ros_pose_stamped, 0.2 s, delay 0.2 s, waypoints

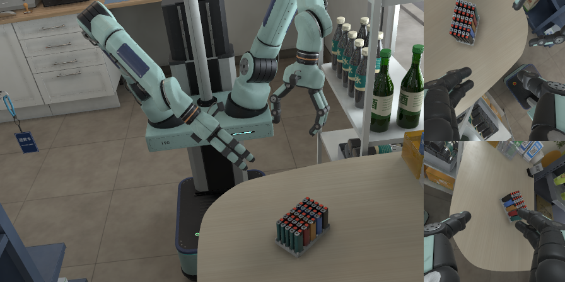R 607 109 1016, 29 66 -69, 87 12 47, 96, tips 0 -61 177, 15 58 178, -15 58 178. L 551 280 1076, 19 -22 -96, -54 -84 9, 95, tips 0 60 177, 15 -57 178, -15 -57 178. Camera 1603 95 1772, -82 -5 -57, 3 99 -13
right_pose: {position: {x: 0.6070, y: 0.1093, z: 1.0163}, orientation: {x: -0.543, y: -0.743, z: -0.381, w: 0.086}}
right_gripper: {position: 0.0961}
right_thumb: {thumb_x: 0.0000, thumb_y: -0.0609, thumb_z: 0.1770}
right_index: {index_x: 0.0152, index_y: 0.0577, index_z: 0.1780}
right_middle: {middle_x: -0.0152, middle_y: 0.0577, middle_z: 0.1780}
left_pose: {position: {x: 0.5507, y: 0.2797, z: 1.0761}, orientation: {x: 0.951, y: -0.271, z: 0.124, w: 0.081}}
left_gripper: {position: 0.0950}
left_thumb: {thumb_x: 0.0000, thumb_y: 0.0604, thumb_z: 0.1770}
left_index: {index_x: 0.0152, index_y: -0.0571, index_z: 0.1781}
left_middle: {middle_x: -0.0152, middle_y: -0.0571, middle_z: 0.1781}

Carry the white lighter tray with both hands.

right_pose: {position: {x: 0.6276, y: 0.1287, z: 0.9863}, orientation: {x: -0.652, y: -0.593, z: -0.461, w: 0.099}}
right_gripper: {position: 0.1020}
right_thumb: {thumb_x: 0.0000, thumb_y: -0.0630, thumb_z: 0.1769}
right_index: {index_x: 0.0152, index_y: 0.0615, index_z: 0.1780}
right_middle: {middle_x: -0.0152, middle_y: 0.0615, middle_z: 0.1780}
left_pose: {position: {x: 0.6407, y: 0.2770, z: 1.0561}, orientation: {x: 0.916, y: -0.357, z: 0.166, w: 0.080}}
left_gripper: {position: 0.1019}
left_thumb: {thumb_x: 0.0000, thumb_y: 0.0634, thumb_z: 0.1763}
left_index: {index_x: 0.0152, index_y: -0.0617, index_z: 0.1780}
left_middle: {middle_x: -0.0152, middle_y: -0.0617, middle_z: 0.1780}
